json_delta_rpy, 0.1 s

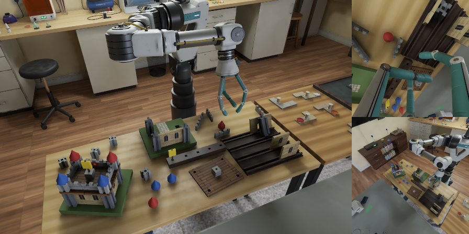R 503 -99 136, 30 -6 -95, 94 -16 30, 54, tips 0 42 162, 25 14 199, -25 14 199. Base. Camera 1082 -665 720, -69 38 -61, 51 86 -4

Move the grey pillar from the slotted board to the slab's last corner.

{"arm": {"position": {"x": 5.2, "y": 21.5, "z": -0.2}, "rotation": {"roll": -0.4, "pitch": -1.4, "yaw": 0.0}, "grip": 0.32, "thumb": {"thumb_x": 0.0, "thumb_y": 1.5, "thumb_z": -1.1}}}
